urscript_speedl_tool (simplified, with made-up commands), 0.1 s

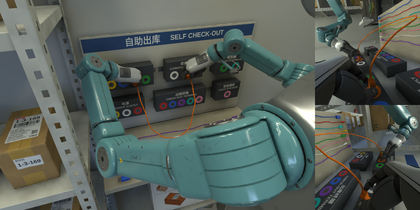R 121 350 754, -18 77 61, -96 0 -28, 13, tips 15 28 124, 15 67 126, 6 44 74. L -103 345 712, 0 59 81, -100 6 -5, 0, tips 21 -39 122, 16 -62 126, 7 -45 63. Base. Camera 625, -1 54 84, 100 2 0

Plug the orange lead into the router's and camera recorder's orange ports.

right: speedl(in_tool([0.000, 0.000, 0.000, 0.00, 0.00, 0.00]), a=5)
right: rq_move(229)
right: set_thumb([0.000, 0.018, 0.000])
right: set_index([0.000, -0.034, 0.004])
right: set_middle([0.000, 0.000, 0.000])
left: speedl(in_tool([0.000, 0.000, 0.000, 0.00, 0.00, 0.00]), a=5)
left: rq_move(255)
left: set_thumb([0.000, 0.000, 0.000])
left: set_index([0.000, 0.000, 0.000])
left: set_middle([0.000, 0.000, 0.000])
set_base([0.000, 0.000, 0.00])
